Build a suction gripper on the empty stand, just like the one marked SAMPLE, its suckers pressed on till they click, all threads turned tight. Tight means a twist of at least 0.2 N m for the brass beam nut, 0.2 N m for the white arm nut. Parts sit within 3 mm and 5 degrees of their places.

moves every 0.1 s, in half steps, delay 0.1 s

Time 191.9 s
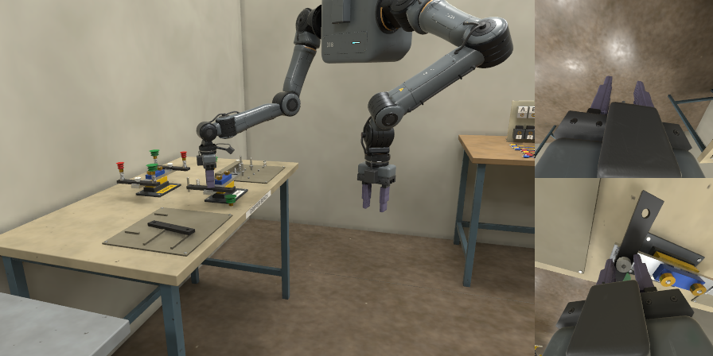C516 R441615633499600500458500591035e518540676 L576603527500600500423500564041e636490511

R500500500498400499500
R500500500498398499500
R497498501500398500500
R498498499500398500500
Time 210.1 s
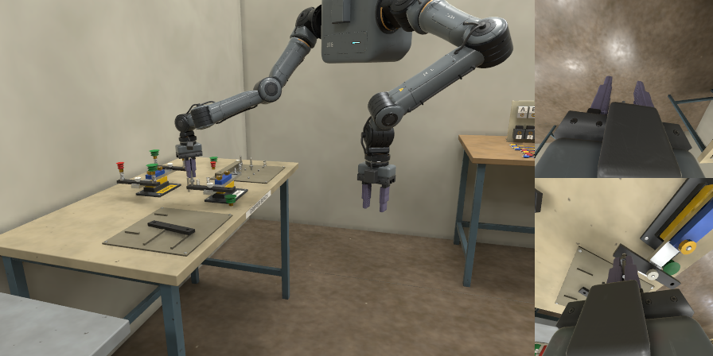C516 R421608640501600499590500544009e500526660 L576603527500600500423500564041e636491511

R501492498
hold
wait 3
R503502499
R504504501
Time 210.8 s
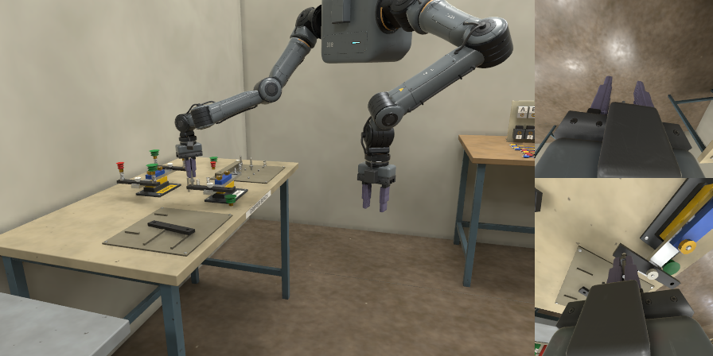C516 R421607640501600499590500544009e500526660 L576603526500600500423500564041e636491511

hold
R503504502
R501504503
hold
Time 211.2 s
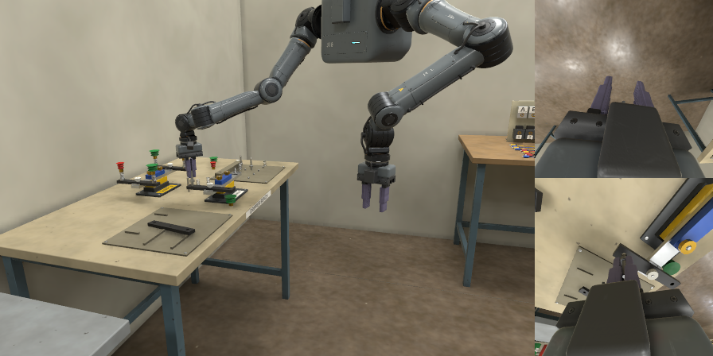C516 R421607640500600499590500544009e500526660 L576603526500600500423500564041e636491511

R500502500
R498500496
hold
R501498496
